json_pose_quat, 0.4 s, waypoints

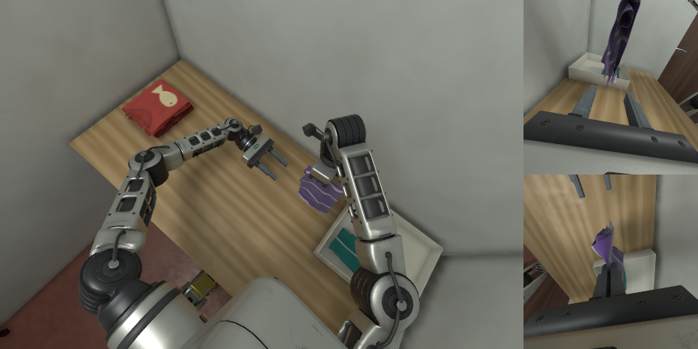R 518 29 1070, 0 -16 -99, 100 0 0, 3. L 515 154 932, 0 -99 -13, -100 0 0, 50. Base. Camera 224 61 1653, 31 16 -94, 63 -77 8
{"right": {"position": [0.518, 0.029, 1.070], "rotation": [0.056, 0.706, 0.703, -0.056], "gripper": 0.003}, "left": {"position": [0.515, 0.154, 0.932], "rotation": [0.465, 0.534, -0.531, 0.465], "gripper": 0.050}, "base": [0.000, 0.000, 0.000]}

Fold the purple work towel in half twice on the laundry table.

{"right": {"gripper": 0.004}, "left": {"position": [0.517, 0.131, 0.935], "rotation": [0.464, 0.534, -0.536, 0.461], "gripper": 0.059}}
